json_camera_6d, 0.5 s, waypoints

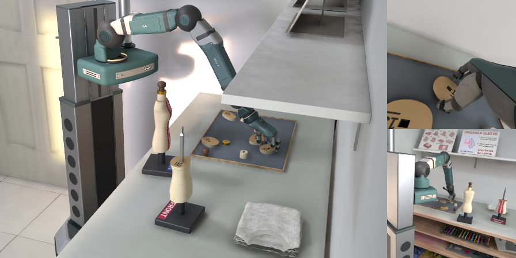R 301 71 1869, 16 79 59, 77 27 -57, 38, tips 15 9 125, 15 81 126, 6 44 69. Base. Camera 861, 3 -91 -42
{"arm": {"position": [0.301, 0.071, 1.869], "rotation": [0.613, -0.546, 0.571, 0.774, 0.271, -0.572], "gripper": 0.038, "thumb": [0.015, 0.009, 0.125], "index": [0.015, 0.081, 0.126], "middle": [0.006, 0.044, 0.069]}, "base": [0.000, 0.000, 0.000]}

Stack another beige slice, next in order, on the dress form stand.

{"arm": {"position": [0.303, 0.068, 1.870], "rotation": [0.184, -0.319, 0.930, 0.982, 0.089, -0.164], "gripper": 0.024, "thumb": [0.015, 0.012, 0.124], "index": [0.015, 0.078, 0.125], "middle": [0.006, 0.044, 0.069]}, "base": [0.000, 0.000, 0.000]}
